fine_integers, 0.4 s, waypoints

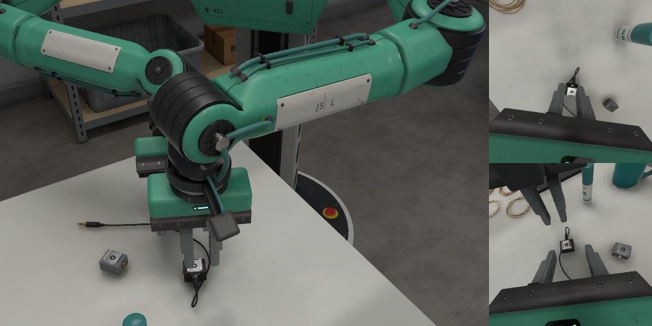R 679 21 61, 71 29 -64, 37 -93 -1, 50. L 741 65 78, -4 -3 -100, 36 -93 1, 20. Camera 1177 214 583, -77 -17 -62, -22 97 1
67888,2074,6117,-26606,-5019,-12365,4961,74082,6510,7849,30694,5744,-636,1965

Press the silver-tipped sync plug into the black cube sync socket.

66709,-17,9948,-26619,-5172,-12371,4961,74174,8541,12111,30710,5732,-651,1965
